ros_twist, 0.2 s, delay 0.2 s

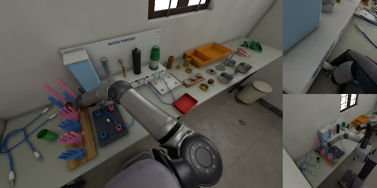R 595 55 26, 46 24 -86, -1 -96 -27, 0, tips 8 39 100, 15 42 102, 5 39 51, -8 36 47. Base. Head -29 53. Camera 110 -37 624, 53 -29 -80, -48 -87 0

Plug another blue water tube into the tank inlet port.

twist: {linear: {x: -0.036, y: 0.000, z: -0.001}, angular: {x: 0.00, y: -0.07, z: -0.03}}
gripper: {position: 0.000}
thumb: {thumb_x: 0.000, thumb_y: 0.000, thumb_z: 0.000}
index: {index_x: 0.000, index_y: 0.000, index_z: 0.000}
middle: {middle_x: 0.000, middle_y: 0.000, middle_z: 0.000}
ring: {ring_x: 0.000, ring_y: 0.000, ring_z: 0.000}
cmd_vel: {linear: {x: 0.000, y: 0.000}, angular: {z: 0.00}}
head: {pan: 0.00, tilt: 0.00}
